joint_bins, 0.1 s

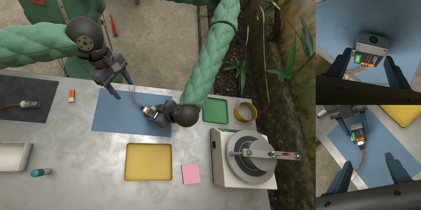R joints 100 4 -83 105 -101 75 -130, 605 339 188, 29 40 -87, 81 -59 0, 62. L joints -50 112 40 103 131 -81 75, 655 467 33, -29 -41 -87, 81 -58 0, 62. Torso joints 458. Camera 852 374 693, -33 16 -93, 7 99 14

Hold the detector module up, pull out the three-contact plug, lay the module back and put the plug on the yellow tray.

128 128 128 128 128 128 128 144 129 129 125 128 129 130 127 144 128
